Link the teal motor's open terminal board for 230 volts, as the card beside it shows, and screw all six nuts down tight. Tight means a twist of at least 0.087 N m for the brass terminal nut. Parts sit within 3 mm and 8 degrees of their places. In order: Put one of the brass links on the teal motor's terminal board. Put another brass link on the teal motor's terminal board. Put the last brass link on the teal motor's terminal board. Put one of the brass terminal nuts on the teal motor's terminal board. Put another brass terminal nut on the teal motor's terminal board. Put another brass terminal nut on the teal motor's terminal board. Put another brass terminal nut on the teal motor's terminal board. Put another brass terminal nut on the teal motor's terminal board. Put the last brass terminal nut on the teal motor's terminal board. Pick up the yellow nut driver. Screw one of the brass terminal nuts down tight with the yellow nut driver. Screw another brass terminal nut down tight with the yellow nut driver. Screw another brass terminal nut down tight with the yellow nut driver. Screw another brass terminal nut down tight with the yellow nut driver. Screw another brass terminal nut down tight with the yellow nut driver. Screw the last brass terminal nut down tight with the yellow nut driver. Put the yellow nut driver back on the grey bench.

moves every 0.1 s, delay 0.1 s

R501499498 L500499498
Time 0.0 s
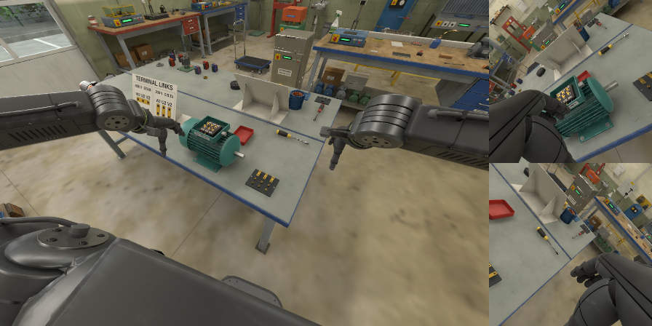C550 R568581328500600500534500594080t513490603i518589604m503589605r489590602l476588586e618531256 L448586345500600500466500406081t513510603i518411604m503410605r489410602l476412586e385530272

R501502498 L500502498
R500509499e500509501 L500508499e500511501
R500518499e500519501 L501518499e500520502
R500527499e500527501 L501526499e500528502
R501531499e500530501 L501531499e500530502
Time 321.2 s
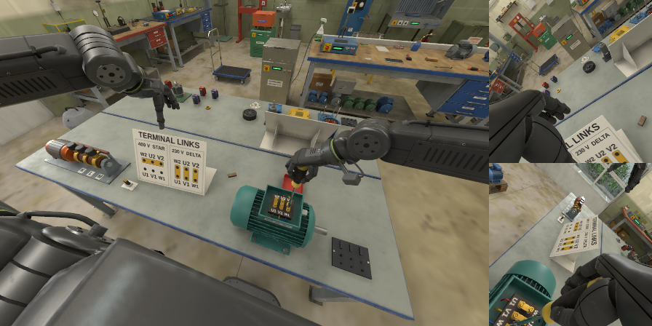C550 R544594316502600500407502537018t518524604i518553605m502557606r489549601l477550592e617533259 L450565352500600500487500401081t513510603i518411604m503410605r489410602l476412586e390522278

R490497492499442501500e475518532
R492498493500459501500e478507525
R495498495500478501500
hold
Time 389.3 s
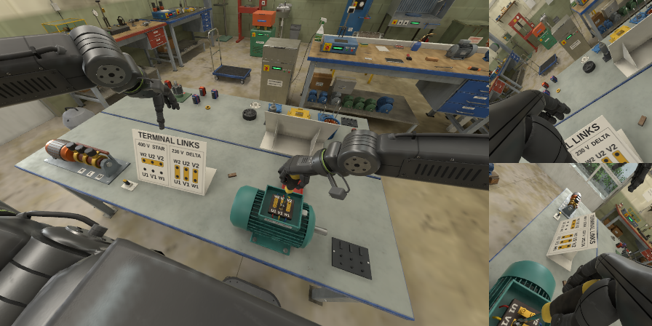C550 R539598314503600504413501550026t513519605i518556606m503560606r490557602l477557591e615528260 L450565351500600500487500401081t513510603i518411604m503410605r489410602l476412586e390522278

Rt500508498i500497499m500498499l500498500
Rt501521494i499493497m500495498
Rt502525492i499491496m500494498
Rt502522493i499489496m500493498
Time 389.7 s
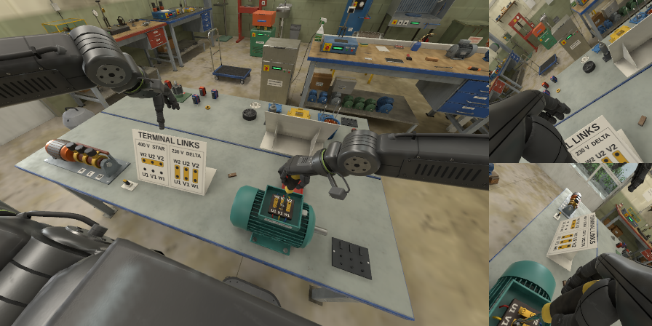C550 R539598314503600504413501550025t513519605i518554606m503559605r490552602l477553591e615528260 L450565351500600500487500401081t513510603i518411604m503410605r489410602l476412586e390522278

Rm501492498r500499500
Ri500487496r500497499
Rt501521493m501491497
Rt501522493i499487496r500497499
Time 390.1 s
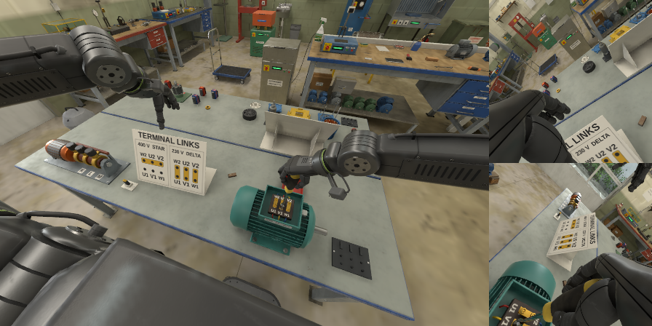C550 R539598314503600504413501550023t513522604i518555605m503560605r490552602l477553591e615528260 L450565351500600500487500401081t513510603i518411604m503410605r489410602l476412586e390522278

hold
Rt501523492
Rt502524491i499486495
R501498498t502525491m500491497
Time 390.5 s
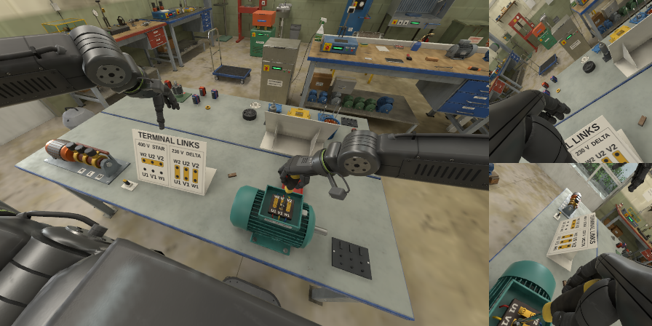C550 R539598314503600504413501550023t513521604i518555605m503560605r489550602l477553591e615528260 L450565351500600500487500401081t513510603i518411604m503410605r489410602l476412586e390522278

R501496498
R501494498t501525491i500485495m500490497
R500490499t501526491m501490497
R500486499t501527490
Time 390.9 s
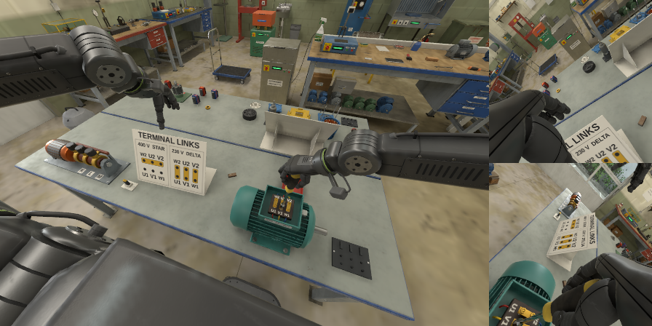C550 R540598314503600504413501550023t514522604i517555605m503560605r489550602l477553591e615528259 L450565351500600500487500401081t513510603i518411604m503410605r489410602l476412586e390522278

R501486501500491500500r500497499
R504491505499476500500t502528489i498484494
R506497508499462500500m500489496
R507499510499454501500
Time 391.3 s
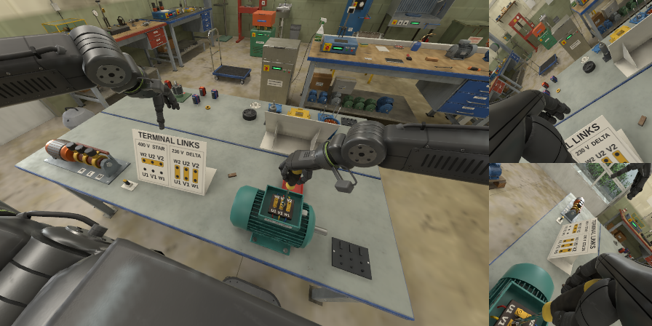C550 R540593315503600504409501541022t513522604i519554605m503560605r489550602l477553591e616529259 L450565351500600500487500401081t513510603i518411604m503410605r489410602l476412586e390522278

R506500510500451501500e486531524
R505499510500450501500r501499500e479522527
R504499507501459501500
R502499504501475500500
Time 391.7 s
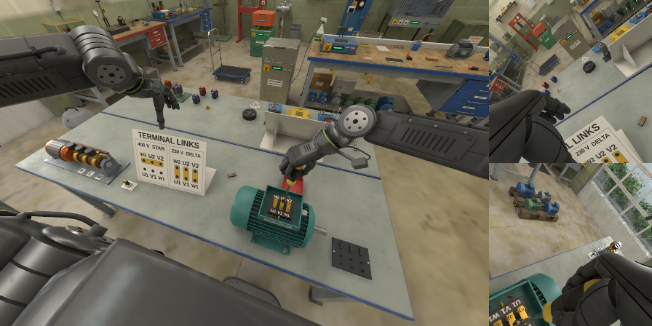C550 R542593318500600504401501487022t513522604i518554605m503559605r489550602l477553591e612540266 L450565351500600500487500401081t513510603i518411604m503410605r489410602l476412586e389522278

R501499500501489500500
hold
hold
hold
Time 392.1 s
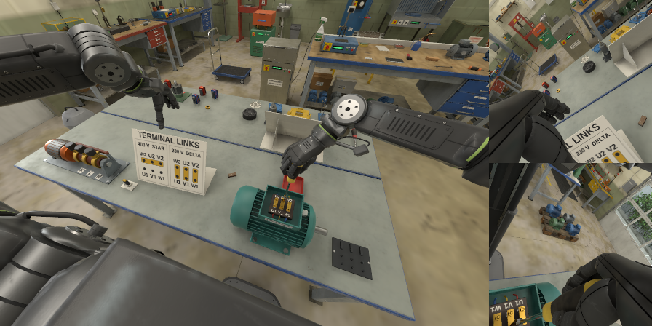C550 R542593320498600505406500465022t513522604i518554605m503559605r490550602l477553591e609542270 L450565351500600500487500401081t513510603i518411604m503410605r489410602l476412586e390522277

R503505498501501500500
R504509498
R504511497502500500500
R502508497501503500500
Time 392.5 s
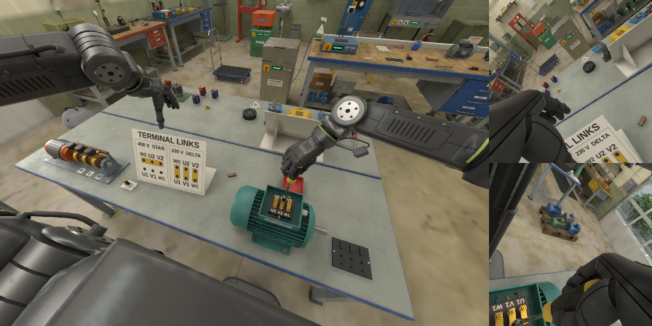C550 R543594320499600505406500465022t513522604i518554605m503559605r490550602l477553591e609543270 L450565351500600500487500401081t513510603i518411604m503410605r489410602l476412586e390522278

R500505497501522500500t501528489r500498499e511495488
R498503498500543500500e517485480
R498503498500559500500
R497503499501565500500
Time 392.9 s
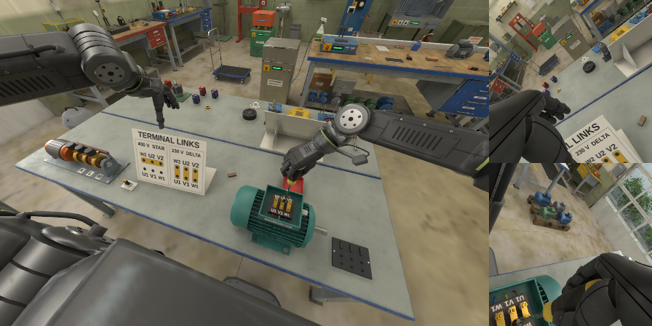C550 R543596320501600507401502486022t513522604i518554605m503559605r489550602l477553591e613541267 L450565351500600500487500401081t513510603i518411604m503410605r489410602l476412586e390522278

R497503499501562501500e498451487
R496503499501556502500e492460495
R496503499500554502500e493484502
R497503500500558501500
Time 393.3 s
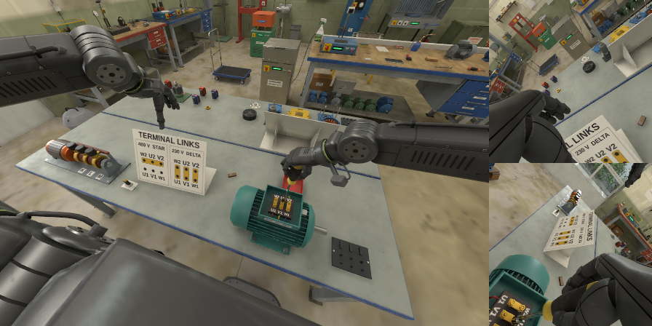C550 R542596320506600506413502549022t513522604i518554605m503559605r489550602l477553591e614527262 L450565352500600500487500401081t513510603i518411604m503410605r489410602l476412586e390522279

R498502503501564501500
R499502504502567500500
R499502505502568500500e460493535
R499502504501568500500m501490497r501497499e442471535
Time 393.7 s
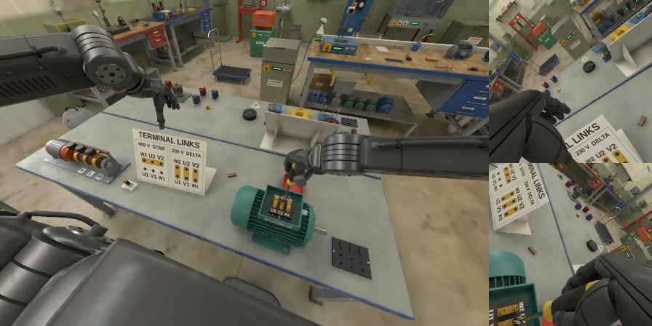C550 R541596321507600500473502596022t513522604i518554605m503559605r489550602l477553591e609528267 L450565352500600500487500401081t513510603i518411604m503410605r489410602l476412586e390522279

R500502503501567499500e427455531
R502502503501567498500e417449523
R503499502501558498500e423455513
R504492501501538498500e446466502
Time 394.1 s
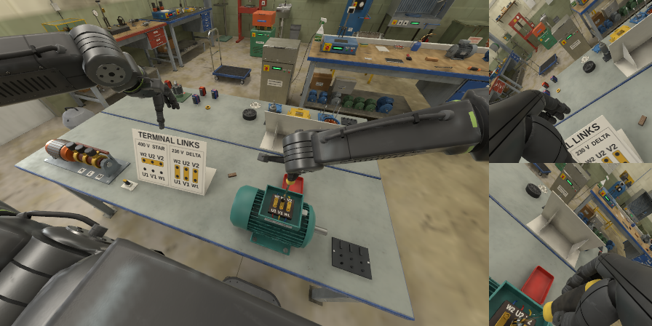C550 R541596322504600495549502587022t513522604i518554605m503559605r490550602l477553591e589516277 L450565352500600500487500401081t513510603i518411604m503410605r489410602l476412586e390521278

R503489499501508499500e479477493
R503489497501475500500e513488487
R501494494500450500500e542503484
R500497493500438500500e557513481
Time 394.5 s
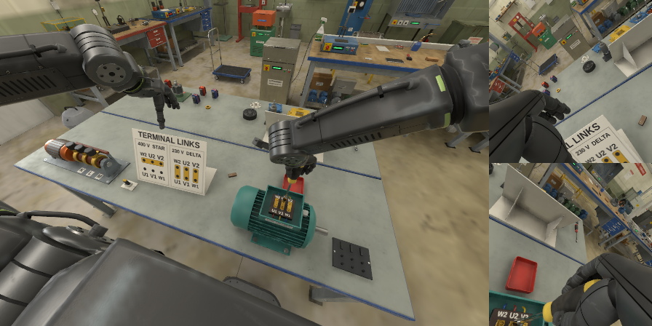C550 R542594322505600495567501574022t513522604i518554605m503559605r490550602l477553591e578506275 L451565351500600500487500401081t513510603i518411604m503410605r489410602l476412586e391521277

R500498493500434500500e558515477
R500498494501433500500e552511472
R501499494501434501500e547513472
R502499494500436501500e544520475
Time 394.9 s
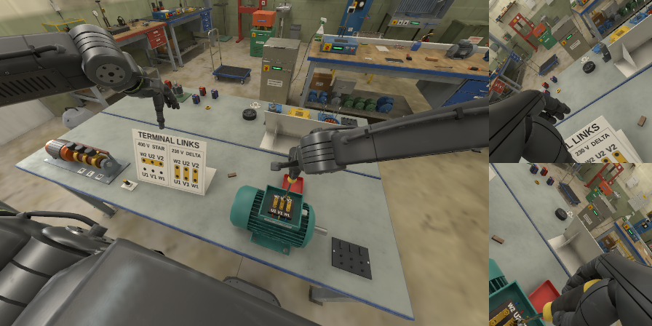C550 R541593321507600499499502600022t513522604i518554605m503559605r490550602l477553591e596509268 L450565351500600500487500401081t513510603i518411604m503410605r489410602l476412586e389522278

R503499495500440501500e533518481
R504498497501445501500t500528490r500497499e528527488
R504498499501449502500e529545494
R504498499501449502500e529563499
